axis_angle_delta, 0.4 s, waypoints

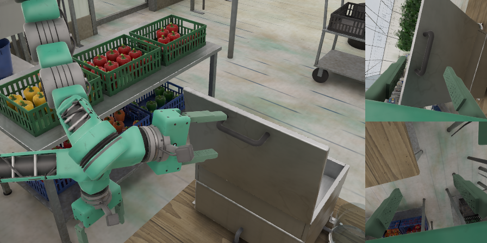R 400 48 973, 0 0 -100, 0 -100 0, 104. L 618 203 1303, 34 91 -25, 0 -26 -96, 74. Base. Camera 932 -290 1759, -51 63 -59, 77 63 0

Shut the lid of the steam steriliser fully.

right position: 0.0 0.0 0.0
left position: 2.6 4.5 -1.3; rotation: 0.60 0.47 -0.65 0.6; gripper: 2.7
base: 0.0 0.0 0.0
